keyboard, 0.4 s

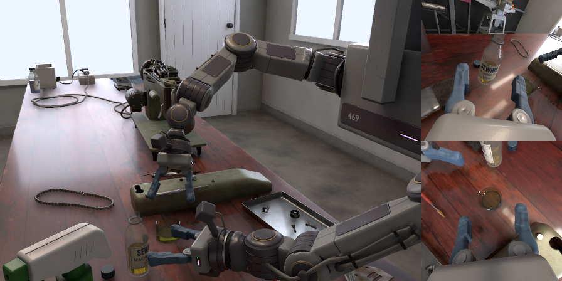R -83 389 723, -9 79 -61, -99 0 14, 72. L -74 396 556, -92 16 35, 36 0 93, 72. Camera 468, 0 34 94, 100 -1 0

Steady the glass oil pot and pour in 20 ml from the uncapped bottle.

R> f1 L> f1
